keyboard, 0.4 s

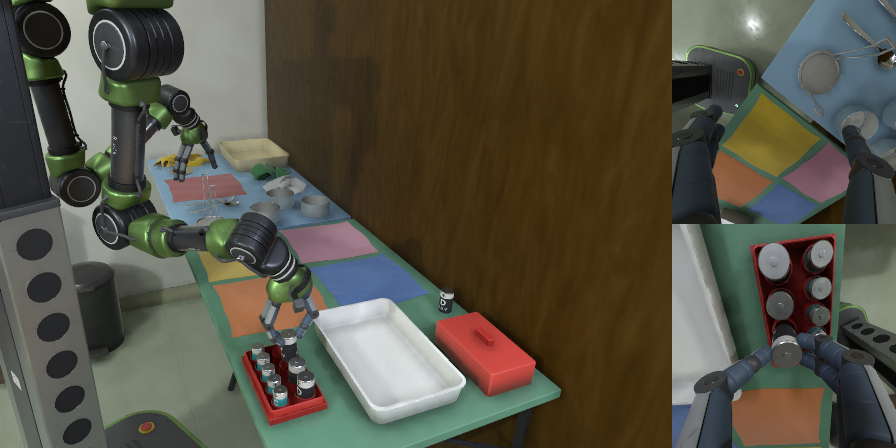R -76 622 863, -1 100 1, -92 0 -40, 24, tips 0 -20 144, 12 21 146, -12 22 146. L -413 497 1521, 0 100 0, 52 0 85, 126, tips 0 75 145, 12 -74 147, -12 -74 147. Base. Camera 1523, 1 40 92, 100 -3 0

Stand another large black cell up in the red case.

R> d1 f2 x15 thumb 0 -1 1
